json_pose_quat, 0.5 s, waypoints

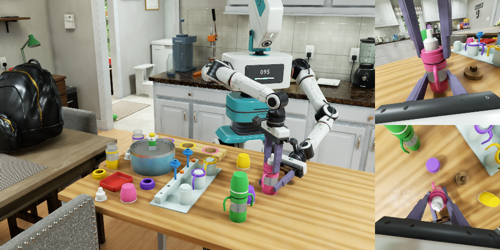R 612 -166 113, 0 0 -100, -100 -5 0, 59. L 615 -173 35, 45 -85 -27, -88 -47 0, 56. Base. Camera 1735 -760 715, -92 22 -33, 23 97 0
{"right": {"position": [0.612, -0.166, 0.113], "rotation": [0.000, 0.726, -0.688, 0.002], "gripper": 0.059}, "left": {"position": [0.615, -0.173, 0.035], "rotation": [0.309, 0.683, -0.411, 0.519], "gripper": 0.056}, "base": [0.000, 0.000, 0.000]}

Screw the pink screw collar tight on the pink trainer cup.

{"right": {"position": [0.611, -0.166, 0.114], "rotation": [0.002, 0.504, -0.864, 0.001], "gripper": 0.049}, "left": {"rotation": [0.309, 0.685, -0.413, 0.514], "gripper": 0.048}, "base": [-0.001, 0.000, 0.000]}
